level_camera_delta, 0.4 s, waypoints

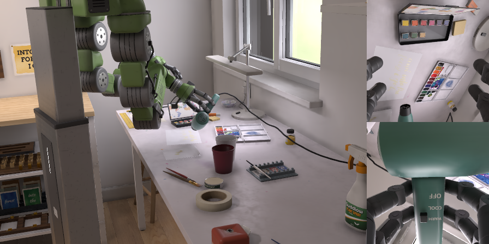R 82 489 1910, 80 58 -14, -21 49 85, 29, tips 18 -21 146, 18 24 146, -18 23 146, -18 -22 146. L -92 441 2216, 50 86 -2, 79 -45 42, 109, tips 19 63 147, 18 -62 147, -18 -63 146, -18 63 147. Base. Camera 649, -1 27 96, 100 5 0

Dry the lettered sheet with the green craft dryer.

R488506519499501496485t500533483i500452471m500453472r500545473 L500500500500500500501t500500500i500500500m500500500r500500500 B500500500
